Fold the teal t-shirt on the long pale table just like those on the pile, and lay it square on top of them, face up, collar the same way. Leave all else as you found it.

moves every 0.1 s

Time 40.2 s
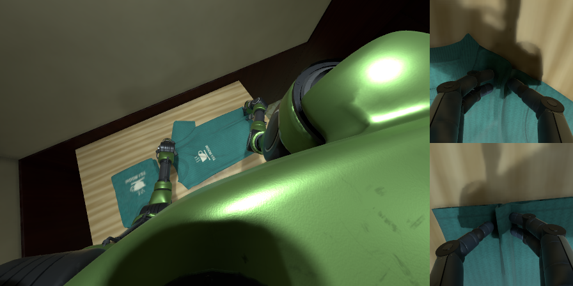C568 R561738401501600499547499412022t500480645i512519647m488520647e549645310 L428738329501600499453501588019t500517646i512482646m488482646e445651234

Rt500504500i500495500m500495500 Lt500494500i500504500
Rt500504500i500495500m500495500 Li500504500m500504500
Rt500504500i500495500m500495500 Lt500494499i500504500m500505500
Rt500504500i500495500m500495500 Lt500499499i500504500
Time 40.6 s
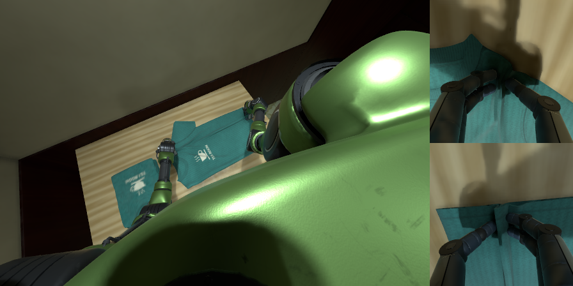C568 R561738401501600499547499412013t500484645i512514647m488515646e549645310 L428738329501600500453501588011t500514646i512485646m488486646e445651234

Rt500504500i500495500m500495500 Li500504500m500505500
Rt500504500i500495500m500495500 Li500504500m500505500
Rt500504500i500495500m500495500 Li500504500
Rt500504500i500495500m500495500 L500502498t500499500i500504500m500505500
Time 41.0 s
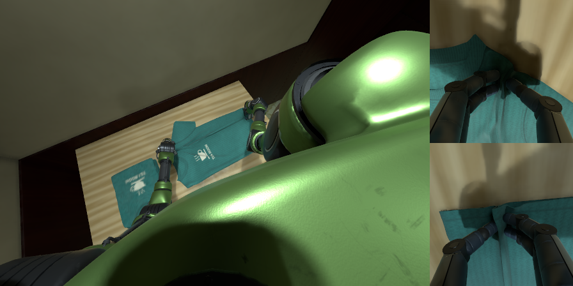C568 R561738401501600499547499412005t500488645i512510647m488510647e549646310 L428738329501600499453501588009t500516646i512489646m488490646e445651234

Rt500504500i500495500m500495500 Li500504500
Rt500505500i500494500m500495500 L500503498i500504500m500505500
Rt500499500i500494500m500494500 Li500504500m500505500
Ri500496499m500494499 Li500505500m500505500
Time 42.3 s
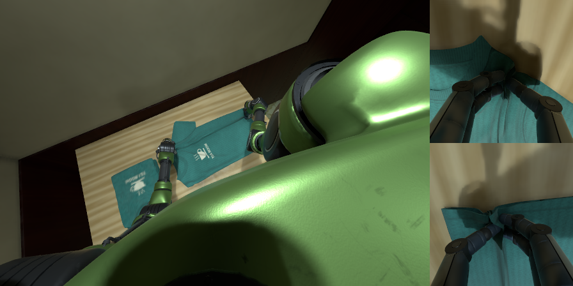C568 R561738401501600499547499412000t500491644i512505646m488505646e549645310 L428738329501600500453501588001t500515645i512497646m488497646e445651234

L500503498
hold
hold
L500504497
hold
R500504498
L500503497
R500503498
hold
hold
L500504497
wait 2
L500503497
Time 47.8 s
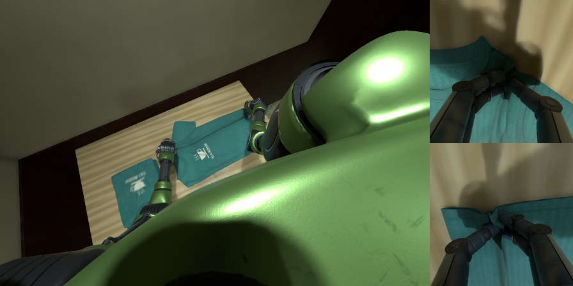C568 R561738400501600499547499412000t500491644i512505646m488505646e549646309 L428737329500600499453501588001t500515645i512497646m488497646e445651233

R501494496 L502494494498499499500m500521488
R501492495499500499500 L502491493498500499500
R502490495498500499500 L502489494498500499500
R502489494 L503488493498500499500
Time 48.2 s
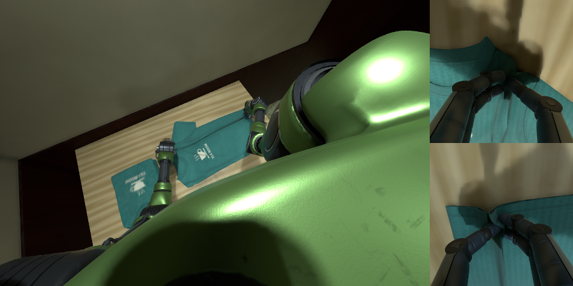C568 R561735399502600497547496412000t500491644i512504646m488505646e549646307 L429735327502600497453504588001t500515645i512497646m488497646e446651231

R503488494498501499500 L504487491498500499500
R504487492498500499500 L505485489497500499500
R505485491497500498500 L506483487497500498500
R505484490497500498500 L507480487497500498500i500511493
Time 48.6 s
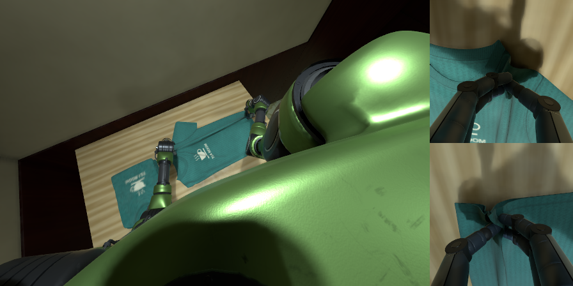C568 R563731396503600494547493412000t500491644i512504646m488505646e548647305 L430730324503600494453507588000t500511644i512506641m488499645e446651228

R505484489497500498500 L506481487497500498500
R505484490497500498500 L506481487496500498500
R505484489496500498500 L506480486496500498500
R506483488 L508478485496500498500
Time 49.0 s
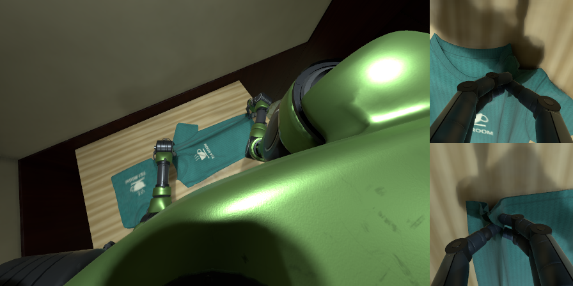C569 R565726393506599490547489412000t500492644i512504646m488505646e548648301 L432723320505599490453511587000t500509643i512506641m488500645e447652225

R506483487497500499500 L509477483497500498500
R507483487497500499500 L509477483497500498500t500482490i500511494m500514492
R506483488497500498500 L508479485497500498500t500483490
R505486490497500498500 L506483489497500498500
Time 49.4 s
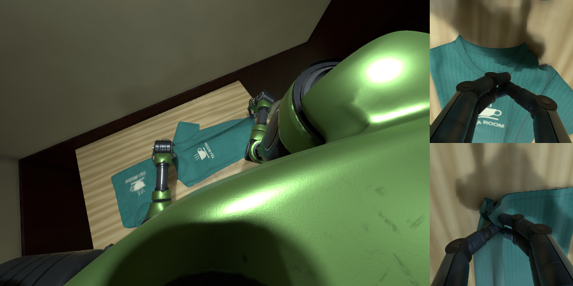C568 R566720390507599487547485413000t500492644i512504646m488505646e547649300 L435716315507599486453515587000t500504641i512505642m488504643e446652222

L503490493i500512493m500513492
R501496497 Lt500482490
hold
Lt500485492i500510495m500510494
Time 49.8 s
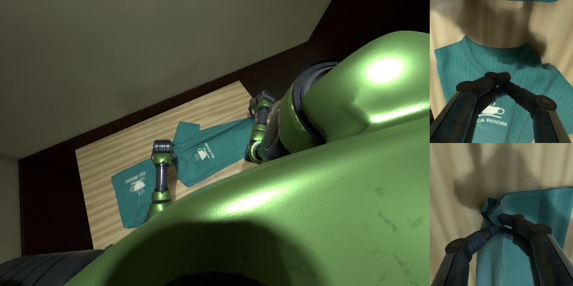C568 R567719388508599486547484413000t500492644i512504646m488505646e547649298 L436714313508599485453517587000t500504641i512505642m488504643e447652220

Lt500491496i500505498m500505497
Lt500497498i500500501m500501499
Lt500503501i500495502m500496501
Lt500507502i500493503m500494502
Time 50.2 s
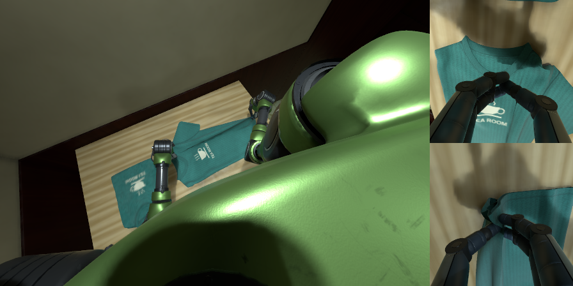C568 R567719388508599486547484413000t500492644i512504646m488505646e547649299 L436714314508599485453517587000t500506642i512502643m488501644e447652220

hold
Li500494503m500495502
hold
Lt500493497i500504498m500505498
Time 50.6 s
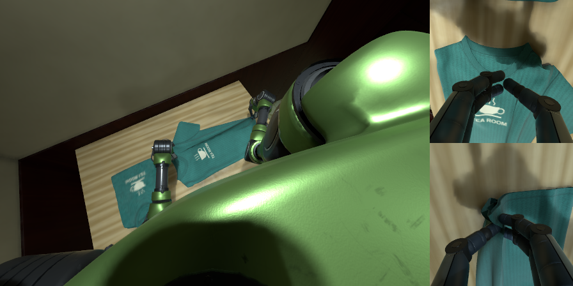C568 R567719388508599486547484413000t500492644i512504646m488505646e547649299 L436714314508599485453517587000t500511644i512497646m488497646e447652220

Lt500504501i500498501m500498501
Lt500501502
hold
hold
Lt500497500
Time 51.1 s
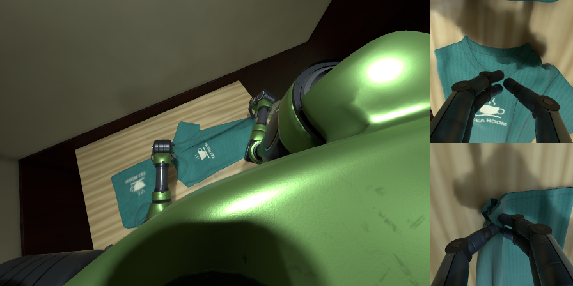C568 R567719388508599486547484413000t500492644i512504646m488505646e547649299 L436714314508599485453517587000t500512645i512495647m488495647e447652220

Lt500496500
Lt500496500i500501500m500501500
Lt500496500
Lt500493497i500507497m500506497
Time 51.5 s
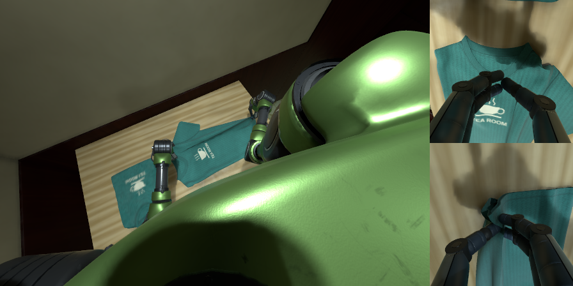C568 R567719388508599486547484413000t500492644i512504646m488505646e547649299 L436714314508599485453517587000t500508645i512496647m488496647e447652220

L499500500501500500500t500498498i500502498m500502498
L498500503t500512500i500488500m500488500
L497501506502501501500t500524501i500476501m500475501
L497502508t500528501i500471501m500471501
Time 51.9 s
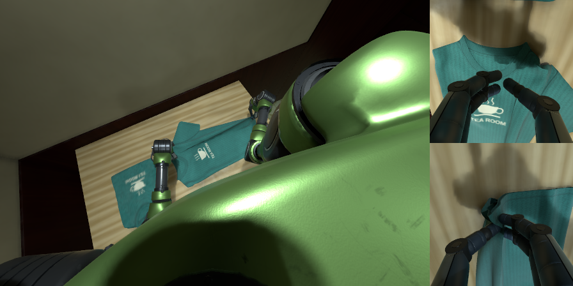C568 R567719388508599486547484413000t500492644i512504646m488505646e547649299 L435714315508599486453516587011t500516645i512488646m488488646e447652221

L496503508502501501500i500478500m500478500
L496504509502501501500t500510500m500488500
L496505509502501501500
L496505510502502501500
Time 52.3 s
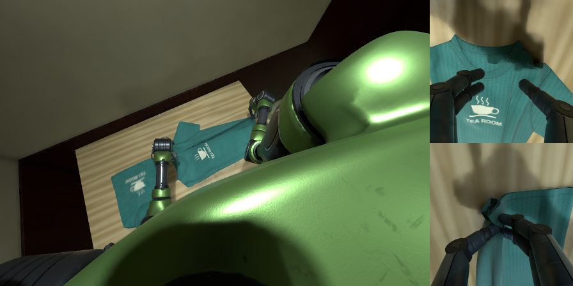C568 R567719388508599486547484413000t500492644i512504646m488505646e547649299 L434716318506599488454514588051t500535645i512467646m488467647e446652223

L496506511503502501500i500499500m500499500
L495507512503502501500
L495509513503502501500
L494511515503502501500
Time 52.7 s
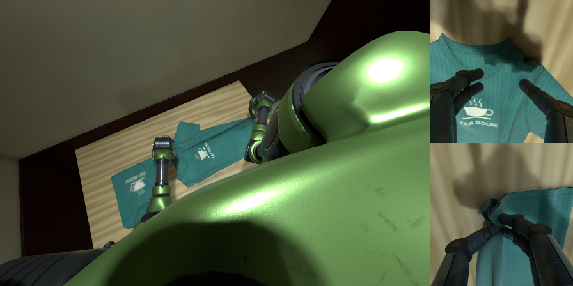C568 R567719388508599486547484413000t500492644i512504646m488505646e547649299 L433718323505599490456511589052t500535645i512466646m488466647e446652227

L494512516504502501500
L494513515504502501500
L495513514504502502500
L496513512503502502500
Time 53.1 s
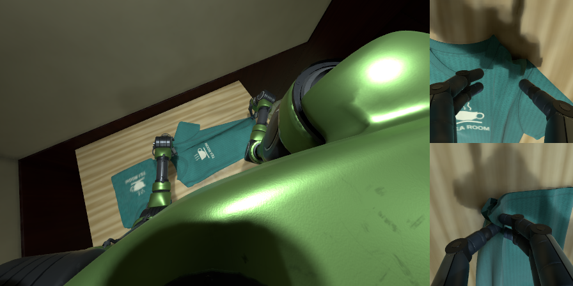C568 R567719388508599486547484413000t500492644i512504646m488505646e547649298 L431723329503600494458507591052t500535645i512466646m488466647e446651231

L497513509503502501500
L497512507503502501500
L497512505
L498512503502501501500
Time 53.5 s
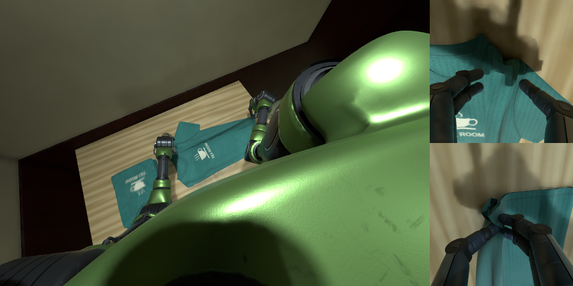C568 R567719388508599486547484413000t500492644i512504646m488505646e547649298 L429728332502600497460503592052t500535645i512466646m488466647e445651234

L499512503502501501500
L499512502
L499510501
hold
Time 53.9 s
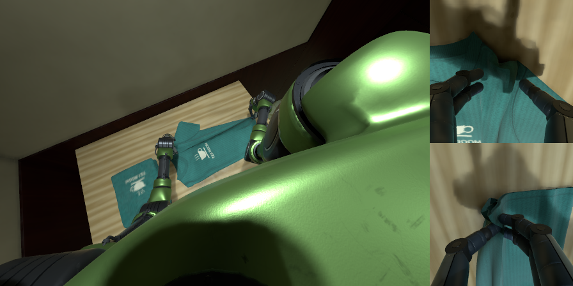C568 R567719388508599486547484413000t500492644i512504646m488505646e547649298 L429732333501600498461502592052t500535645i512466646m488466647e445650235

L499502499501500500500
hold
L500499498
hold
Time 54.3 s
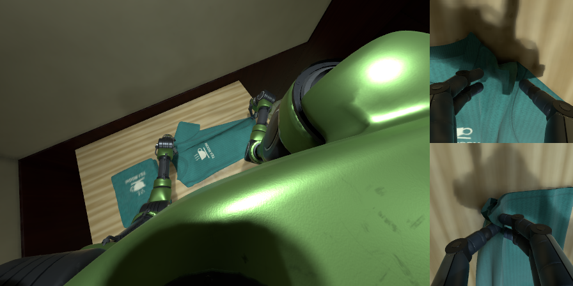C568 R567719388508599486547484413000t500492644i512504646m488505646e547649298 L429733333501600499461501592052t500535645i512466646m488466647e445650235

hold
L500500499
L500503499
L500505499
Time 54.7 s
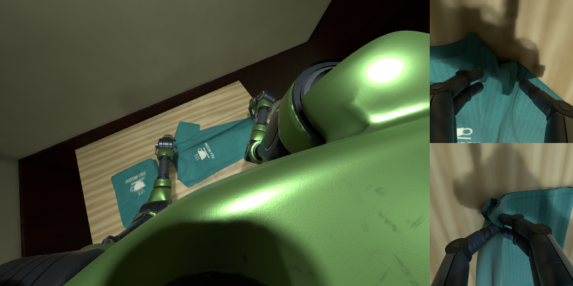C568 R567719388508599486547484413000t500492644i512504646m488505646e547649298 L429733333501600499461501592052t500535645i512466646m488466647e445650235

L500505500
L500504500
L500504500
L500504499
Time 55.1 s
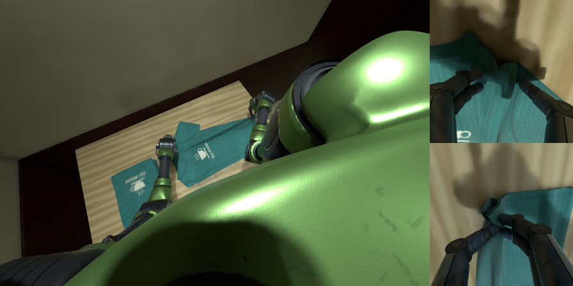C568 R567719388508599486547484413000t500492644i512504646m488505646e547649298 L429735333501600499461501592052t500535645i512466646m488466647e445650236

hold
hold
L500500499
L500501499
L500502499
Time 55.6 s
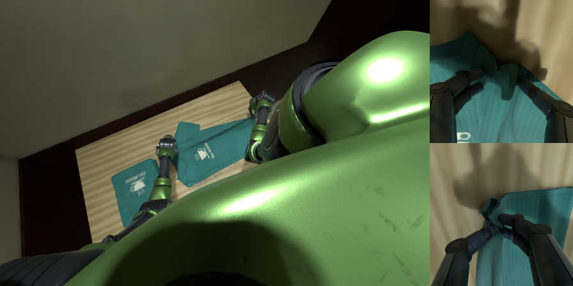C568 R567719388508599486547484413000t500492644i512504646m488505646e547649298 L429736333501600499461501592052t500535645i512466646m488466647e445650237

hold
L499501498
L499501498
L500502498
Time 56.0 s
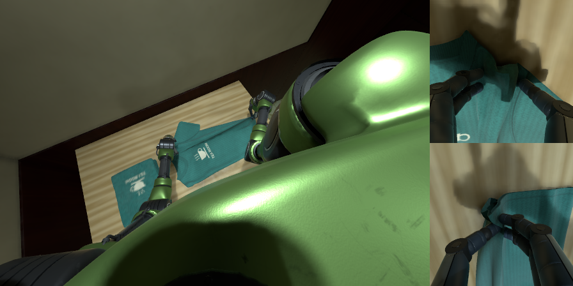C568 R567719388508599486547483413000t500492644i512504646m488505646e547649298 L429736333501600499461501592052t500535645i512466646m488466647e445650237

L500502499
hold
L500501499
L500501499
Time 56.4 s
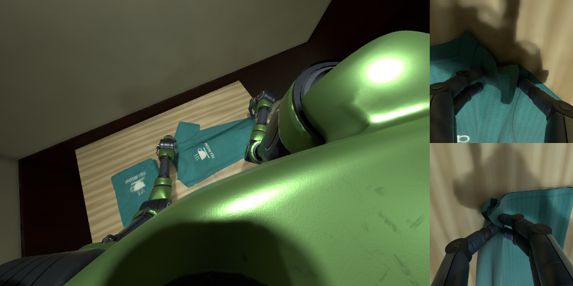C568 R567719388508599486547484413000t500492644i512504646m488505646e547649298 L429737333501600499461501592052t500535645i512466646m488466647e445650237

L500501499
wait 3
L499501499
L499502499
Lt500501500
L500502498
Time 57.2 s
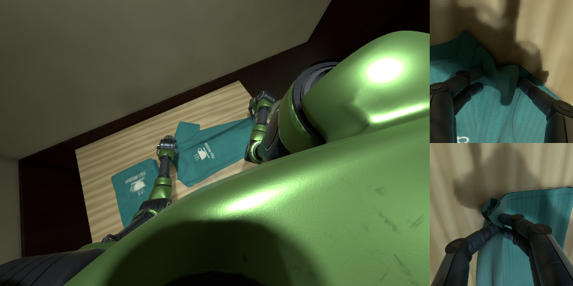C568 R567719388508599486547484413000t500492644i512504646m488505646e547649299 L429738334501600499461501592052t500535645i512466646m488466647e445650238

hold
hold
L500503499
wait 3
Lt500496500i500505500m500505500
L500502498
Lt500496500
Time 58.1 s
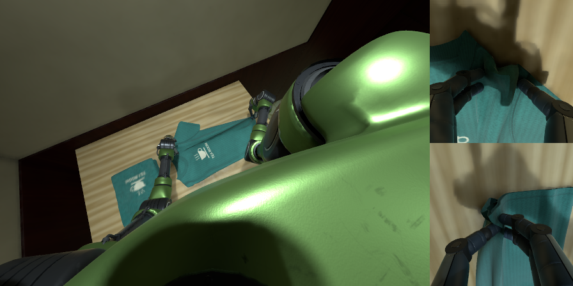C568 R567719388508599486547484413000t500492644i512504646m488505646e547649299 L429738334501600499461501592048t500533645i512468646m488467646e445650238

Lt500495500i500505500m500505500
Li500505500m500505500
L500503497t500496500m500505500
Lt500496500i500505500m500505500
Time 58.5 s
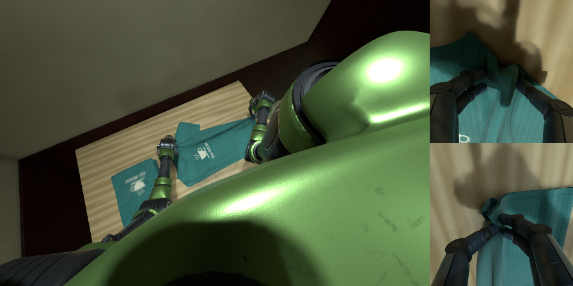C568 R567719388508599486547484413000t500492644i512504646m488505646e547649299 L429738334501600499461501592040t500529645i512472646m488472646e445650238

Lt500496500i500505500m500505500
Lt500496500m500505500
Lt500496500i500504500m500505500
Lt500496500i500504500m500505500
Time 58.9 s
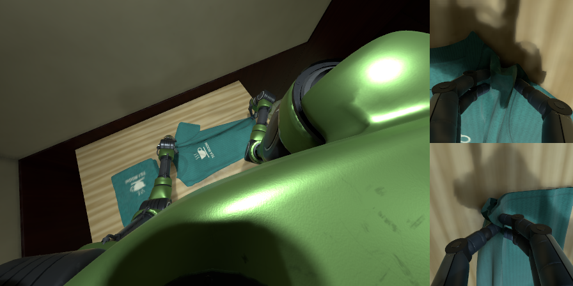C568 R567719388508599486547484413000t500491644i512504646m488505646e547649299 L429738334501600500461501592033t500526645i512476646m488476646e445650238

L500502497t500496500i500504500m500505500
Lt500496500i500504500m500505500
Lt500496500i500504500m500505500
Lt500496500i500504500m500505500
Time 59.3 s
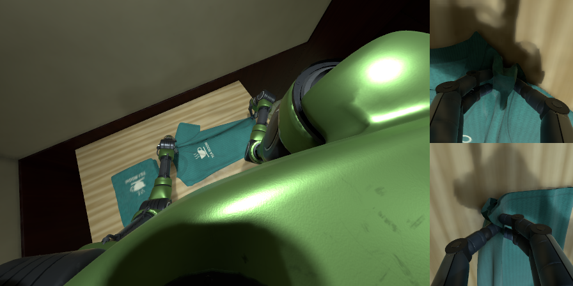C568 R567719388508599486547484413000t500491644i512504646m488505646e547649299 L429738334501600500461501592025t500523645i512480646m488481646e445650238

L499503498t500496500i500504500m500505500
Lt500496500i500504500m500505500
Lt500496500i500504500m500505500
L500503497t500496500i500504500m500505500
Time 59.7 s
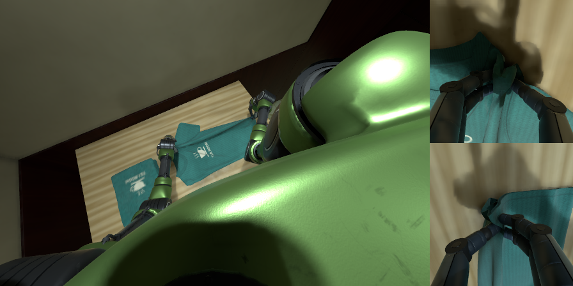C568 R567719388508599486547484413000t500491644i512504646m488505646e547649299 L429738334501600500461500592017t500519645i512485646m488485647e444650238

Lt500495500i500504500m500505500
Li500504500m500505500
L500502496t500495500i500504500m500505500
Lt500495500i500504500m500506500
